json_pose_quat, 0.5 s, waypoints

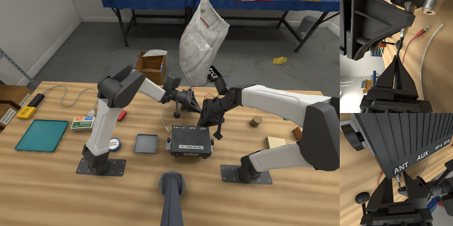R 251 -124 55, 12 49 -86, 1 87 49, 28. L 330 -124 54, -17 -94 -29, -3 29 -96, 4. Camera -88 4 634, 57 3 -82, 5 -100 0
{"right": {"position": [0.251, -0.124, 0.055], "rotation": [0.056, 0.019, 0.965, 0.254], "gripper": 0.028}, "left": {"position": [0.330, -0.124, 0.054], "rotation": [0.076, -0.037, -0.801, 0.593], "gripper": 0.004}}

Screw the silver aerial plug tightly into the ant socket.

{"right": {"rotation": [0.066, 0.009, 0.990, 0.121], "gripper": 0.013}, "left": {"gripper": 0.002}}
